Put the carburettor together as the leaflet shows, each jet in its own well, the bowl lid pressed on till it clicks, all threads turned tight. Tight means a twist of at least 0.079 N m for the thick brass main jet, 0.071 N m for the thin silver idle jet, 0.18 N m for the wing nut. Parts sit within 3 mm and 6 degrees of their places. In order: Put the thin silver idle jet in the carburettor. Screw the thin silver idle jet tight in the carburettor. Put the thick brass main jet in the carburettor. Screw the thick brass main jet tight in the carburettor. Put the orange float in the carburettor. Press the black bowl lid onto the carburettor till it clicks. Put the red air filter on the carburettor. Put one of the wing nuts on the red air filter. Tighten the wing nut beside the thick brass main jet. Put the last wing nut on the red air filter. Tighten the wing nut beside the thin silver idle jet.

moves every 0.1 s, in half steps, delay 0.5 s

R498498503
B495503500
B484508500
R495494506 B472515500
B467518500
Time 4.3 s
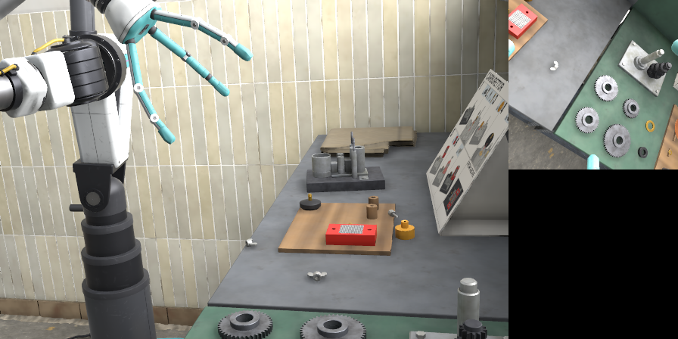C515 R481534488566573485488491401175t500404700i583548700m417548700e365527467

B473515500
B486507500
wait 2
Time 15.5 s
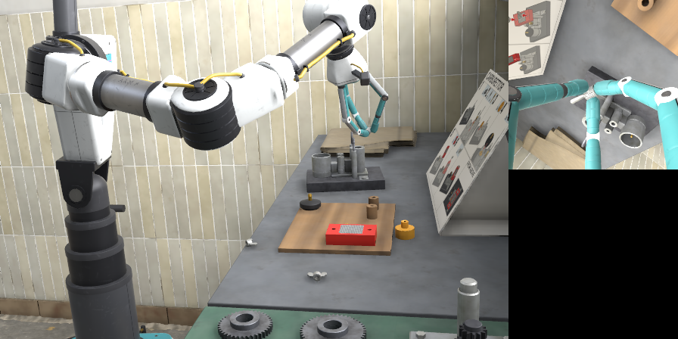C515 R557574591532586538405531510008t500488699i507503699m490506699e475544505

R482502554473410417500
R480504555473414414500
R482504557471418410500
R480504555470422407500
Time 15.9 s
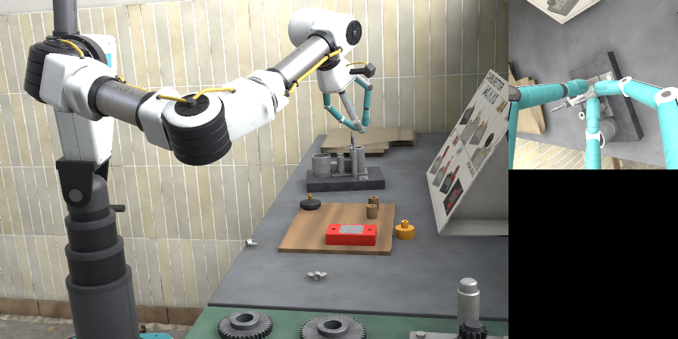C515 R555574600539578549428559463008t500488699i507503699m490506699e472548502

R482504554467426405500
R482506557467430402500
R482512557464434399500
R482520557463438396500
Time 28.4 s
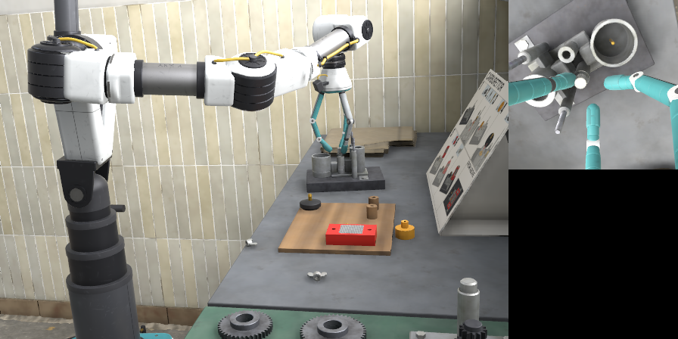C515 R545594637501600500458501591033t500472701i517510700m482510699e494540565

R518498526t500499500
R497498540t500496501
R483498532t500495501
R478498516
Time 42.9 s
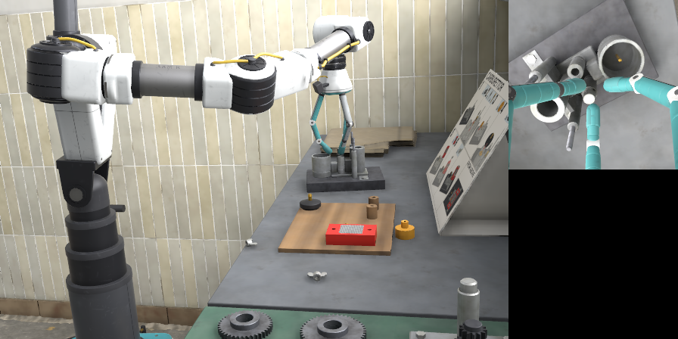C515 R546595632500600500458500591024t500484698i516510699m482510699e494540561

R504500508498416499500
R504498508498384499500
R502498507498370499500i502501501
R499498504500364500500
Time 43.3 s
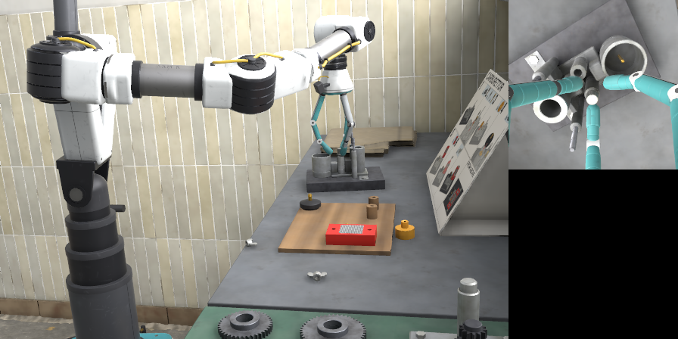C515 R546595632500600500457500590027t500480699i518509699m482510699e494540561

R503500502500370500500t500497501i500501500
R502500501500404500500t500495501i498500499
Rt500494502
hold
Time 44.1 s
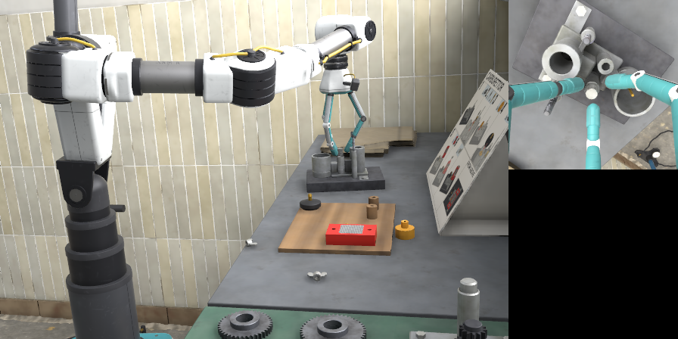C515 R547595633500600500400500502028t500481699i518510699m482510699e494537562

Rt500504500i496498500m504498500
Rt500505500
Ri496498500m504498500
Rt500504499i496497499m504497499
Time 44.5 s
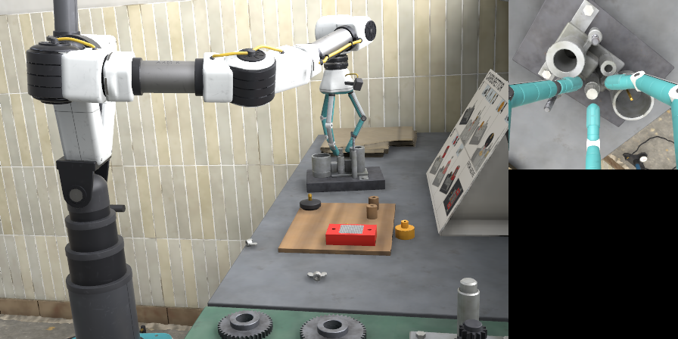C515 R547595633500600500400500498028t500480700i518510699m482510699e494537562

Rt500501500i499499500m501499500
hold
Rt500499500
hold
hold
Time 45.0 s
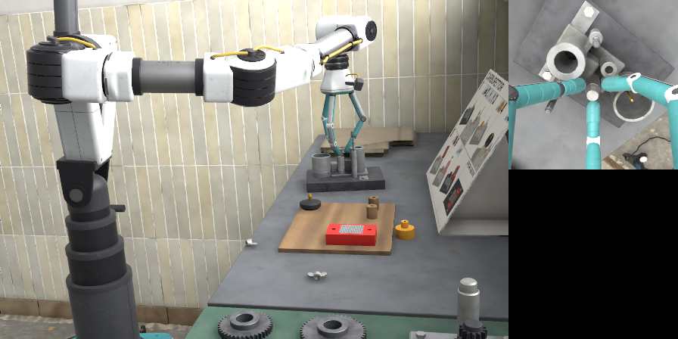C515 R547595633500600500400500498019t500485700i514508699m486508699e494536562

Rt500505500i496498500m504498500
Rt500504500
Rt500504500i496498500m504498500
Rt500503499i496498499m505497498
Rt500511496i488493495m514492494
Rt500516493i481489491m521488490
R496498502500520500500
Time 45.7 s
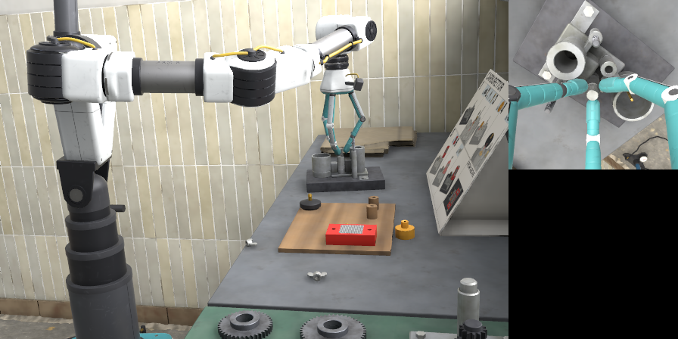C515 R547595633500600500400500498012t500488700i510506699m489507700e494536562

R496498502500556500500i483490492
R496498502500588500500m519487491
R496498502500602500500i482491492e498514509
R497496500500598500500t500517494i479491491m520485490
R497496500500586500500t500519492i475491488m522482488
R497496500498574499500t500521491i472491486m523479486
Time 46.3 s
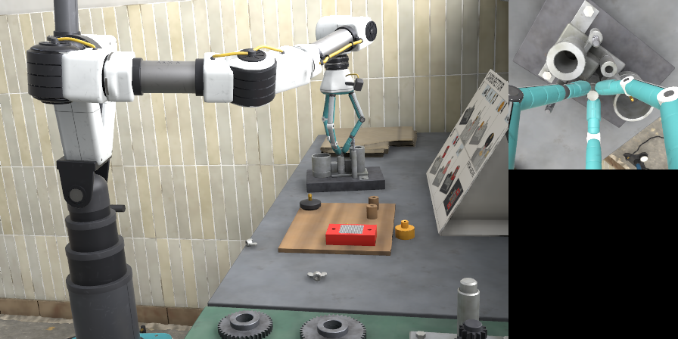C515 R547595633500600500400500503007t500490698i508504698m491506699e494537562

R497496500498562499500i471492487m522478486
R496496502500546500500t500520492m521476486
R496496502500528500500t500517494i475496490m516476489
Rt500513496i479500493m511478492
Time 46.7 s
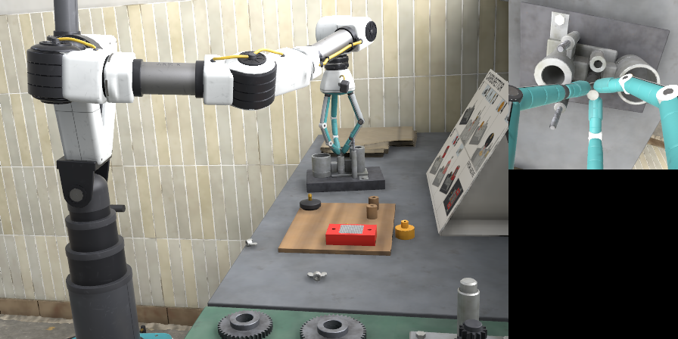C515 R547595633500600500415500553007t500490698i509502698m493508699e494539562

Rt500515494i476499491m514475490
Rt500518493i473498489m516473488
Rt500521492i471497488m519471486
Ri470497488m518470486
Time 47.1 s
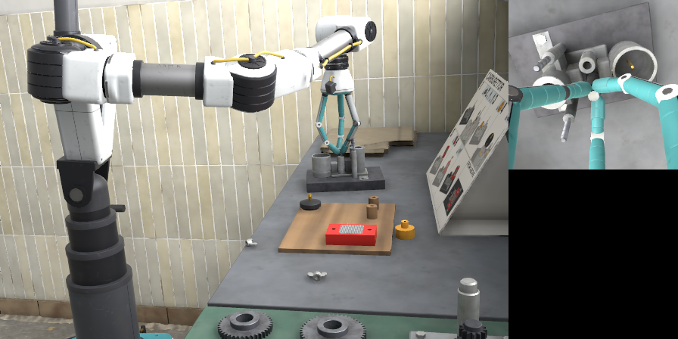C515 R547595633500600500437500578006t500491698i509500698m494509698e494539563

Ri470498488
Rm518469486
R499494502
Ri470500488m517468485
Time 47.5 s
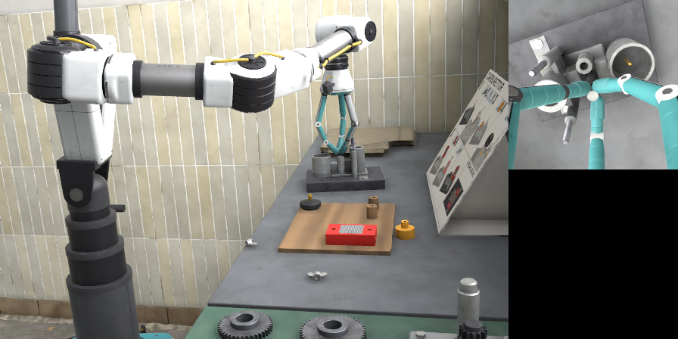C515 R547595633500600500440500580006t500491698i508501698m494509698e494539563

hold
Rt501521491i470501488m517466485
hold
hold
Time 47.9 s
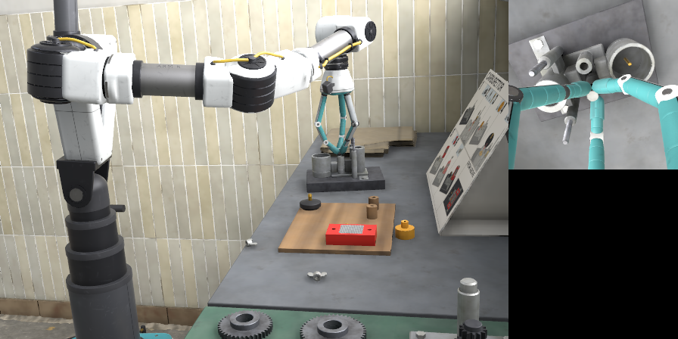C515 R547595633500600500440500580006t500491698i508501698m494509698e494539563

R500496503500510500500
R500496503500518500500t501520492i469502488
R499496502500524500500
R499496502500526500500
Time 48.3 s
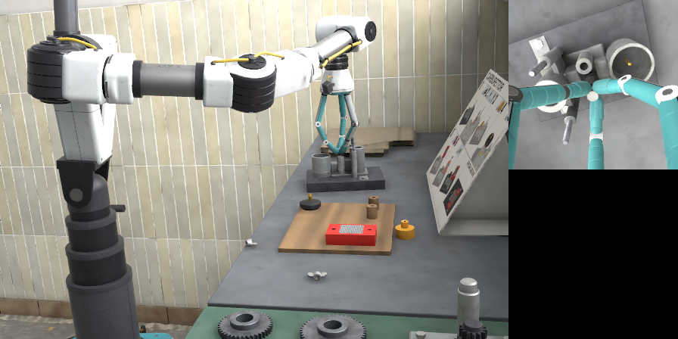C515 R547595633500600500440500580006t500491698i508502698m492508699e494539563

R499496502498520499500
Rt501520492i468503488
hold
hold
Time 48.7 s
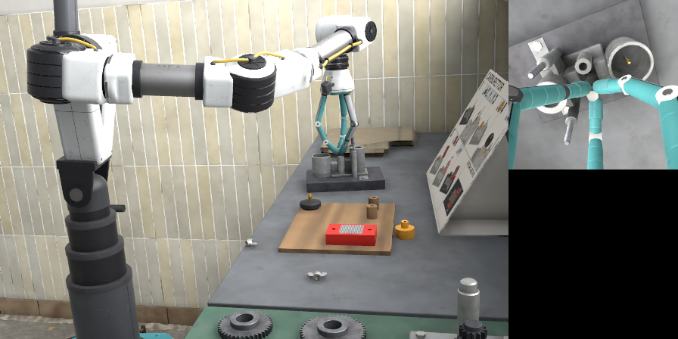C515 R547595633500600500445500584006t500491698i508502698m492508699e494539563

R499498502500500500500
hold
hold
hold
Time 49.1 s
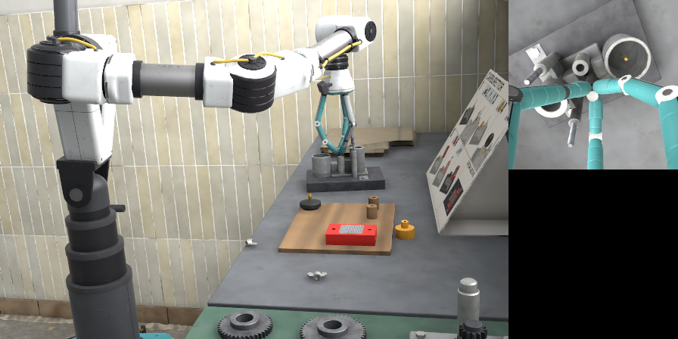C515 R547595633500600499452500588006t500491698i508502698m492508699e494539563

hold
R499494502500464500500t501516494i475499490m518476488
R500486503500430500500t500506498i490500497m506490497
R499466504500422500500t500499500i501500500m499500500
R499444502501436498500t500499500i501500500m499500500
R495424486506458489500t500498499i501500499m499501499
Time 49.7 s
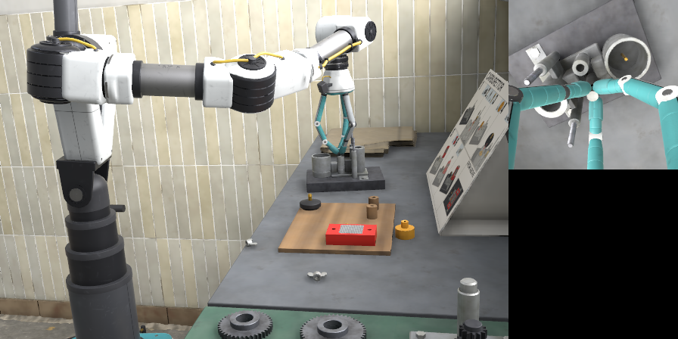C515 R547595633500600500452500588006t500491698i508502698m492508699e494540563

R491422463512478481500t500494500i505504500m495502500
R487430425523498467500t500493501i507506501m493502500e486498343
R482442395534510455500t500494501i506505501e465520292
R476462376544518448500t500497501m497500500e435548262
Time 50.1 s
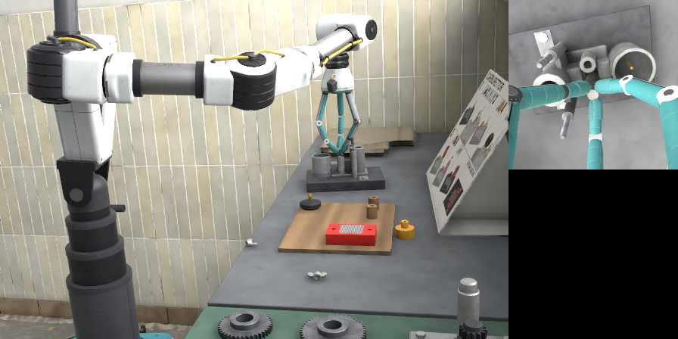C515 R547591633500600500424500566008t500490698i509503698m491508699e494536563

R473482371551518446500t500498501i502502501e402572262
R473496371552518449500
R473500374549518452500
R474500372541518466500
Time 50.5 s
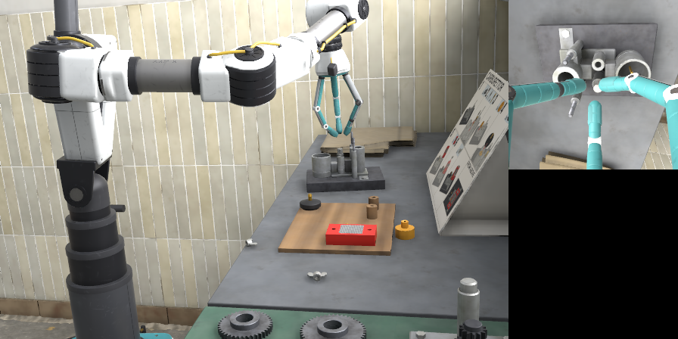C515 R547580624516598510421506561023t500483699i515508699m485510699e493535543

R478500370531520483500
R484496369516520502500
R492496373503520522500
R497494379487518540500
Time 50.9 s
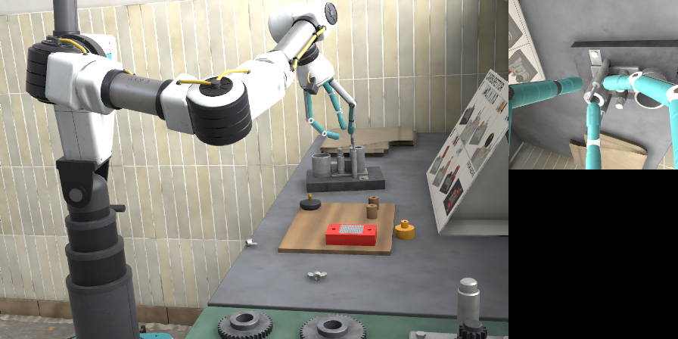C515 R546577604545583533430510571026t500480700i517510700m484510699e475547506

R499496386476518555500
R499508396469518560500
R498522403467518560500
R498548413466516555500
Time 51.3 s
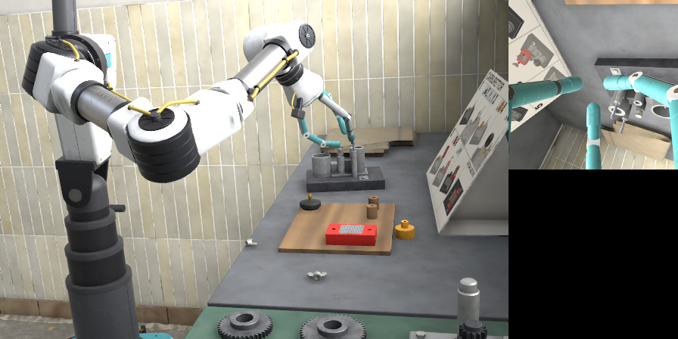C515 R544577586554575538438504579026t500480700i517510700m484510699e460551490

R499572422468516549500
R500596427471514541500
R500604434473514535500
R498578453482510524500
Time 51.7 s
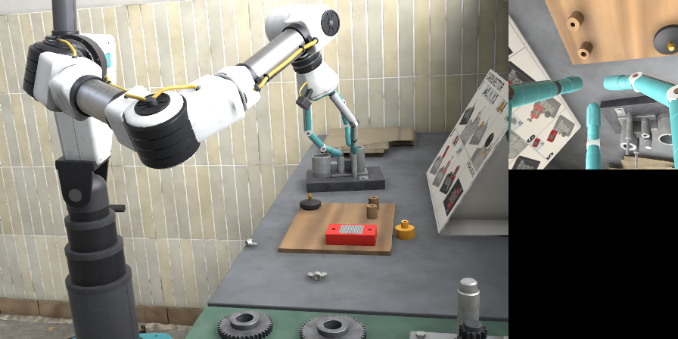C515 R542580564530593521448497585026t500480700i517510700m484510699e462543490

R497544475
hold
hold
hold
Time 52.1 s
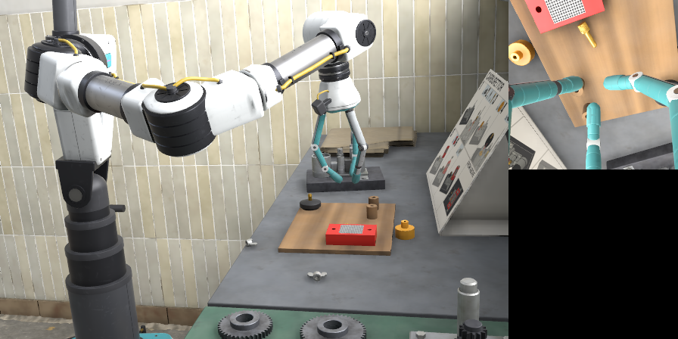C515 R541594551506600505455498589026t500480700i517510700m484510699e468543495

hold
hold
R497520498499496502500
R493540492499492502500
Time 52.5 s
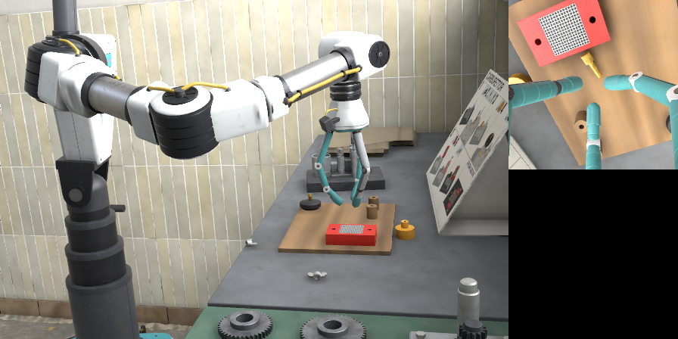C515 R540599547500600500458500591026t500480700i517510700m484510699e468544496

R493554490499490502500
R493554490500492500500
R496546495500494500500
R497536498
R497522500
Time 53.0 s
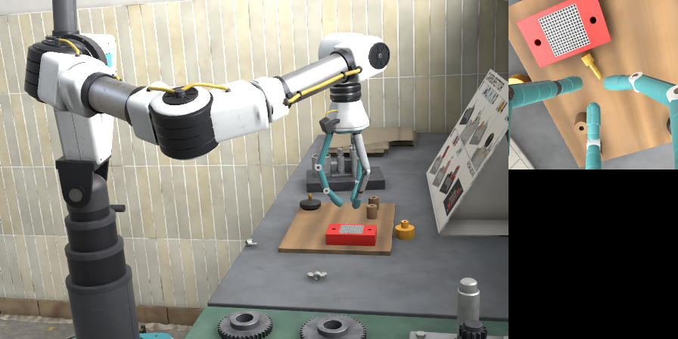C515 R540602546500600500456500590026t500480700i517510700m484510699e468545496

hold
hold
hold
Rt500505500i496498500m503498501
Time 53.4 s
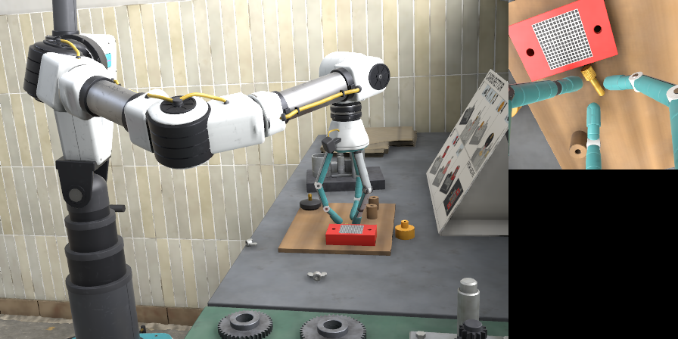C515 R540610545499600500453500588026t500480700i517510700m484510699e467548496

hold
Rt500505500i495497500m504497500
Rt500505500i496497500m505497500
Rt500505500i496497500
Rt500505500i496497500m504497500
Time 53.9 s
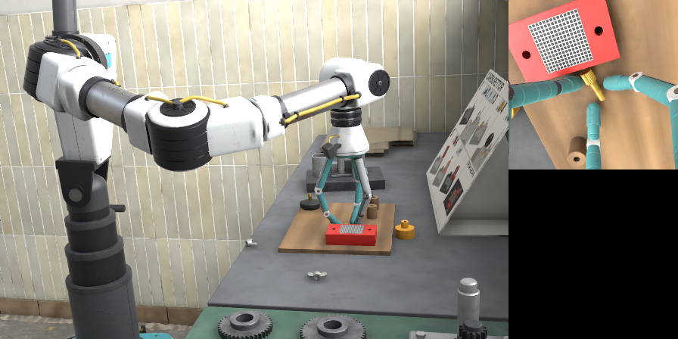C515 R540612545499600500452500588026t500481700i517510699m484510699e466549496

Rt500505500i499500500m505497500
Rt500505500m501500500
Rt500504498i494496497m504498498
Rt500506497i488492495m508495496
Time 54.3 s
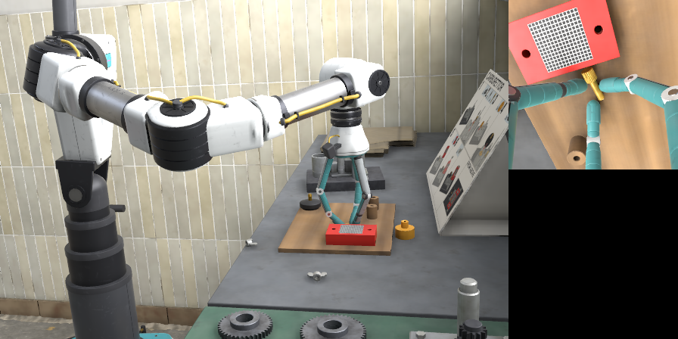C515 R540611545500600500452500588013t500488700i511507700m488507700e466549496

Rt500509495i484489493m513493494
Rm510497496
R500500510t500509497i486490495m508499498
R504500521
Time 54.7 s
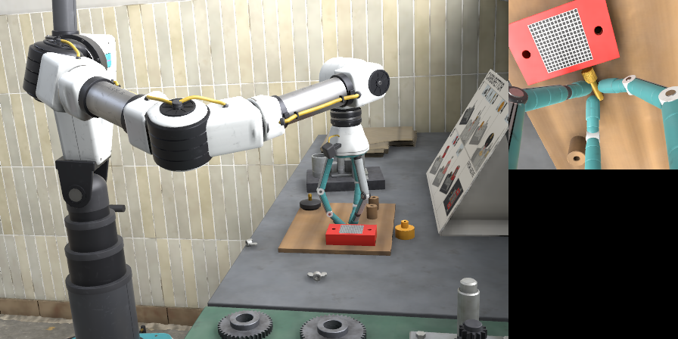C515 R540611545500600500452500588008t500493700i511507700m490506700e466549496

R507500533i487489494m508500498
R508500542
R506500538
R503500525i485492494m509495496
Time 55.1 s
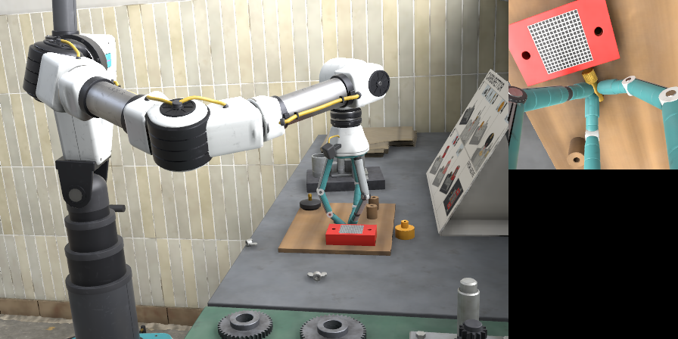C515 R539612545499600500452500588003t500494698i509506699m494502697e466549496

hold
hold
hold
hold
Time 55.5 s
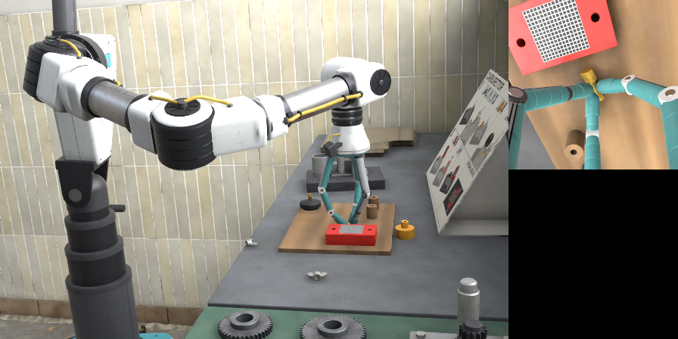C515 R541612549499600500452500588003t500494698i510505699m495502698e469549499

R499498502
hold
hold
hold
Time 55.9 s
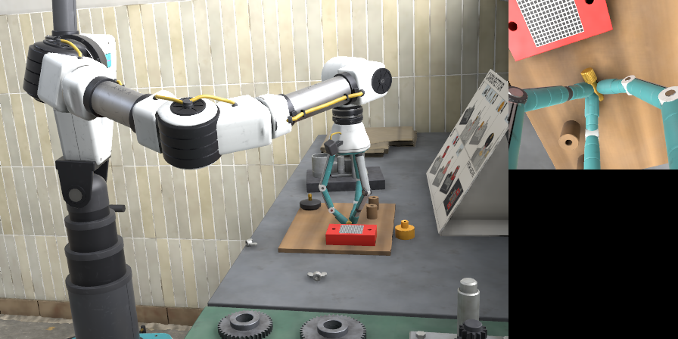C515 R541612551499600500452500588002t500494698i510506699m495501697e470549500

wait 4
Rt500506498i490493497m506497498
Rt500502499i497498499m502499499
Rt500499500i501500500m499500500
Rt500499500i501501500m499501500
Rt500498500i501501500m498501500
Rt500498500i502501500m498502500
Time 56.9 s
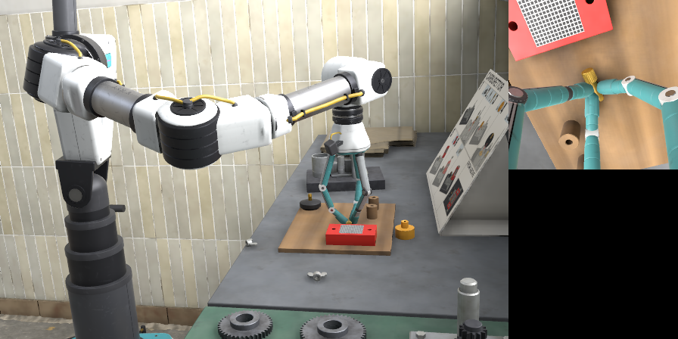C515 R541612551499600500452500588002t500494698i509506699m495501697e470549499

Rt500492500i506503500m494504500
Rt500490500i507504500m493505501
Rt500493501i507504501m495504502
Ri506503501m497503502
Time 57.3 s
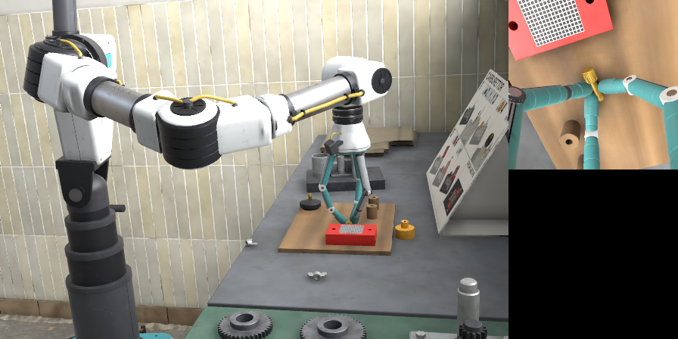C515 R541612551499600500452500588006t500492699i511507699m493502697e470549499

R499496502
R498490503t500501500i499499500m501500500
R498482503500506500500t500505498i491495498m506497498
R495472496504524501500t500499500i496498500m499501500
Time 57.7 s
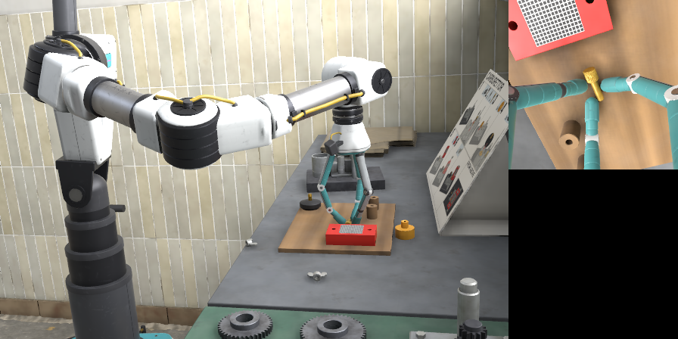C515 R541612551499600500452500588021t500483699i516510699m487506698e470549499

R494468485510550500500t500498501
R492472474513576503500
R490478470515588504500
R493484477512568504500
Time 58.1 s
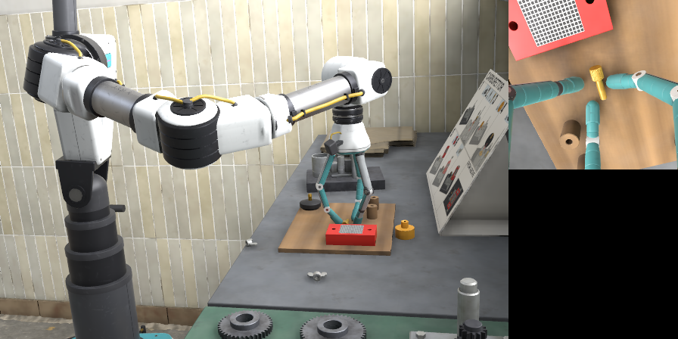C515 R541611551499600500452500588024t500483699i518511699m486508699e470549499

hold
hold
hold
R499498502500502500500
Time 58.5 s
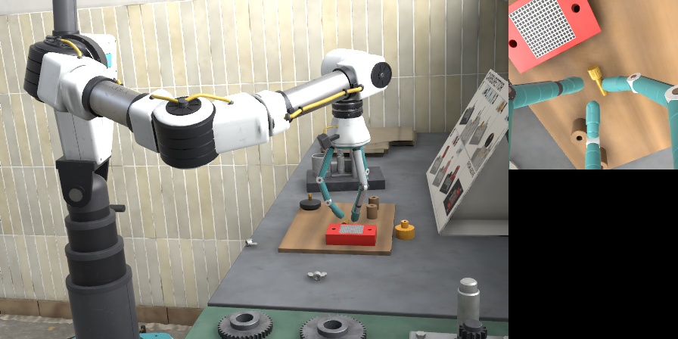C515 R540607549499600505479495598023t500482700i515509699m485509699e467549496

hold
Rt500502500
R493500502500516500500i499499500m501500500
R483504502498542499500
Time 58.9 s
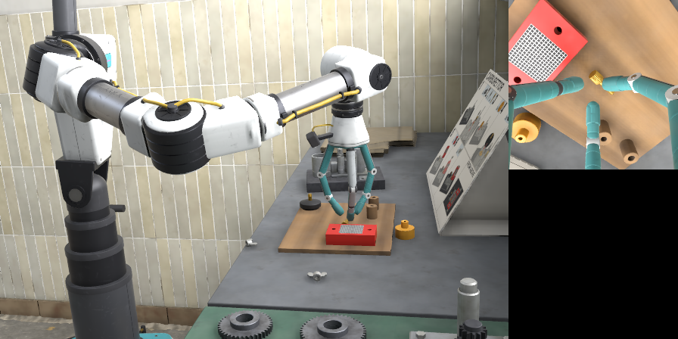C515 R540606547500600509502491600023t500482700i515509699m485509699e465549494

R479512501500552497500
R482520501500546497500
R488526503500528500500
R494526505
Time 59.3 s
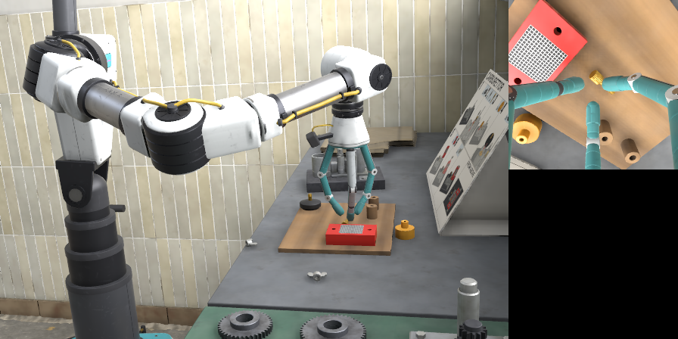C515 R540606547500600509504491599022t500483700i515509699m485509699e465550494

R496520505
R498512503500502500500
hold
hold
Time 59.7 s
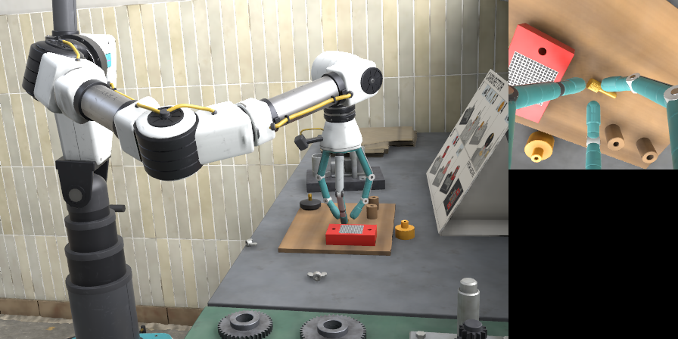C515 R537609546503600509529491595020t500484700i514508699m486509699e462552492

Rt500501500
Rt500505500i496498500m504498500
R499500502
Rt500505500i496498500m504498500
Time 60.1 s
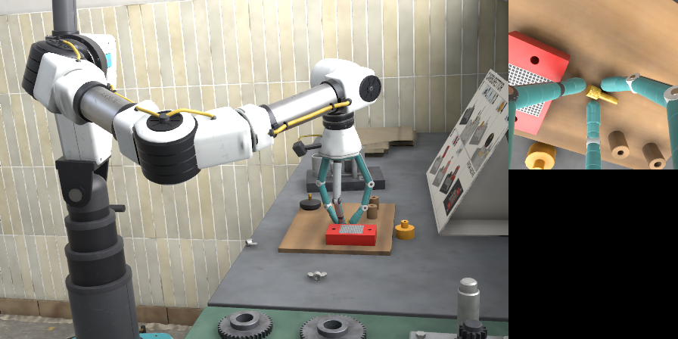C515 R537611547503600509531491595020t500484700i514508699m486509699e461553492

R498498503t500505500i499500500m499500500
R498492503t500501500i498499500m501499500
R498482503t500504498i493496497m507496497
R499462502t500506497i488493495m514492495
R499444502t500510496i486492494m514492494
